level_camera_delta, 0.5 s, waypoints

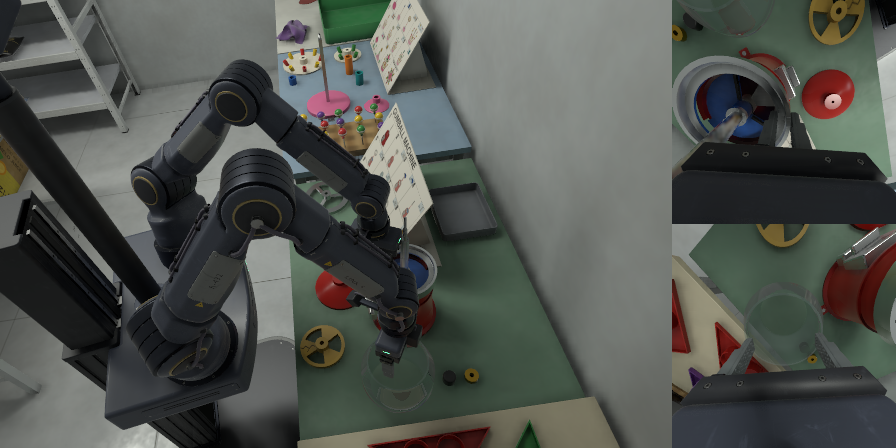R 37 876 406, 0 100 0, 42 0 91, 88. L 12 868 623, 3 100 -2, -91 4 42, 17. Base. Camera 1050, -8 75 65, 99 10 0

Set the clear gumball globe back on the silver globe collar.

R500500500 L500509500500500500483 B500500500
